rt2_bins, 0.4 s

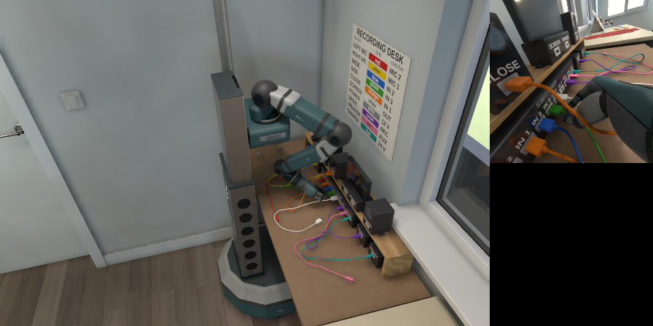R 277 -149 44, 79 3 -61, -1 -100 -6, 0, tips 15 36 124, 16 58 126, 6 44 75. Base. Camera -246 -1338 1219, 11 79 -60, 97 -21 -9

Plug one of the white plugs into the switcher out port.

0 132 126 127 128 128 130 255 128 128 128 128 128 128 128 128 127 128 128 128
